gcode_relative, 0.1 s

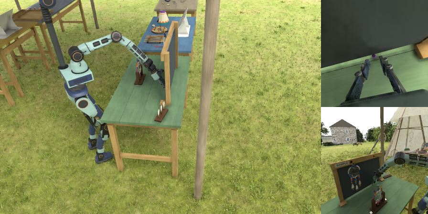R 687 -318 55, 40 -35 -85, -66 -75 0, 35. Base. Camera -334 -1994 1360, 39 68 -62, 85 -52 -5

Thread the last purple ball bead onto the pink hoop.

G91 G1 X3.2 Y-3.0 Z-7.5 A0.0 B0.0 C0.0 S31.1
